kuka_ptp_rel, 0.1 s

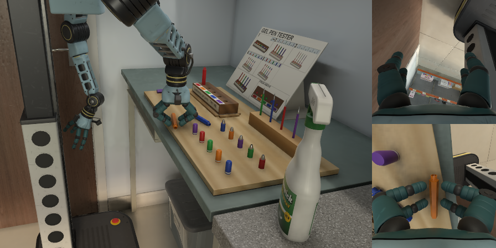R joints 28 75 -74 122 51 -62 -112, 291 -294 925, 0 0 -100, -97 23 0, 22, tips 19 -19 109, 19 19 109, -19 19 109, -19 -19 109. L joints -13 22 -51 45 -147 49 -46, -20 283 643, -51 8 -86, 27 -93 -25, 112, tips 19 66 131, 19 -66 131, -19 -66 131, -19 66 131. Torso joints 898. Base. Camera 15 -1149 1323, 32 86 -40, 94 -32 5

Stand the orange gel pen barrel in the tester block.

R: GRIP(15.2)
R: SET_thumb({thumb_x 0.0, thumb_y 5.0, thumb_z -0.1})
R: SET_index({index_x 0.0, index_y -4.9, index_z -0.1})
R: SET_middle({middle_x 0.0, middle_y -4.8, middle_z 0.1})
R: SET_ring({ring_x 0.0, ring_y 4.9, ring_z -0.1})
